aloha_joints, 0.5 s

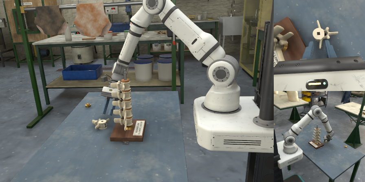R joints 18 40 112 60 41 46, 584 -34 65, 24 52 -82, 90 -43 -1, 32. Torso joints 525. Base. Camera 245 1035 557, 16 -93 -33, -99 -15 -6
[0.309, 0.705, 1.950, 1.052, 0.714, 0.808, 0.29, 0.525, 0.000, 0.000, 0.000]

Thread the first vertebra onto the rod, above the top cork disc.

[0.311, 0.744, 1.943, 1.083, 0.699, 0.766, 0.29, 0.525, 0.000, 0.000, 0.000]
